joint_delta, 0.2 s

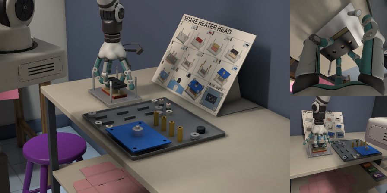R joints -22 47 101 0 32 -147, 553 201 66, 0 0 -100, -98 20 0, 56, tips 0 -35 146, 89 -29 145, 21 29 146, -21 30 146, -100 -32 140. Torso joints 780. Base. Camera -484 -1125 645, 63 69 -36, 74 -67 1

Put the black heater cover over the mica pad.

R500509493499499508485t500513495i501500499m498488496r501491497l500500500 B500500500
